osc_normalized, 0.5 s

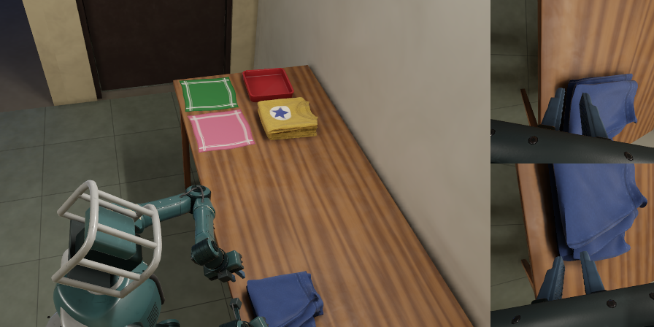R 420 -132 91, 50 25 -83, 83 13 54, 24. L 399 72 93, 49 4 -87, 87 -13 48, 23. Base. Camera 160 -677 1384, 22 67 -71, 97 -26 5

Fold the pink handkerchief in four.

[-0.018, 0.000, 0.228, -0.016, 0.185, 0.000, 0.56, -0.014, 0.009, 0.218, -0.020, 0.132, 0.007, 0.52, 0.000, 0.000, 0.000]
